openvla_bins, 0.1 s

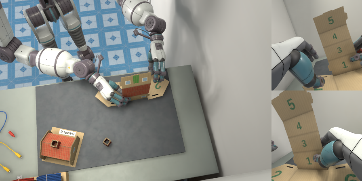R -45 31 1305, 82 33 46, 12 70 -71, 0, tips 23 56 151, 29 77 153, 6 70 151. L 90 -74 1304, -9 90 43, -29 -44 85, 66, tips 21 -14 153, 30 -100 154, 6 -100 154. Base. Camera 2147, 3 -36 -93

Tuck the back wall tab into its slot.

128 128 128 128 128 128 0 128 128 128 128 128 128 128 128 128 144 126 130 127 126 126 138 128 128 128 128 128 128 128 128 128 128 128 128
